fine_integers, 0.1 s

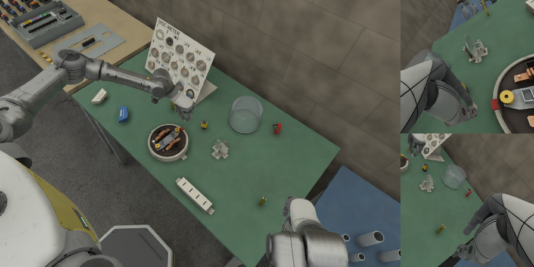R 525 -437 313, 0 0 -100, 87 50 0, 9, tips 16 32 134, 17 69 136, 7 46 80, -11 44 71. L 696 159 80, 1 0 -100, -38 93 0, 0, tips 17 -40 134, 17 -64 136, 7 -48 70, -11 -45 62. Base. Camera 230 -372 1044, 39 36 -84, 68 -73 1
52522,-43674,31327,15709,27199,-28,935,1558,3228,13383,1678,6924,13554,720,4642,7956,-1069,4367,7114,69579,15926,7953,-6063,30738,-9,0,1671,-3956,13438,1694,-6373,13584,738,-4771,7006,-1078,-4549,6236,0,0,0

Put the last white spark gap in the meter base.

52538,-43672,31321,15709,27199,-30,881,1528,3241,13380,1670,6901,13547,715,4649,7974,-1067,4367,7124,67780,15537,9359,-4320,31117,-74,0,1773,-4663,13237,1804,-5619,13367,729,-4765,6985,-1076,-4554,6226,8,-12,-4
